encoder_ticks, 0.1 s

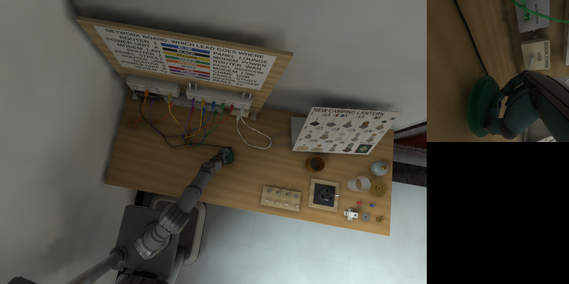R joints 39 36 13 106 52 -11 -97, 518 -274 32, 0 -50 -87, 100 -1 0, 7, tips 15 24 90, 15 51 91, 5 37 56. Torso joints 503. Base. Camera 322 -216 1356, 19 2 -98, 18 -98 1
2494,2453,2194,3249,2636,1918,948,7,15,24,90,15,51,91,5,37,56,503,0,0,2048

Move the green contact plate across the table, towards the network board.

2281,2505,1943,3130,2855,2028,855,4,14,25,89,15,48,90,5,37,56,503,0,0,2048
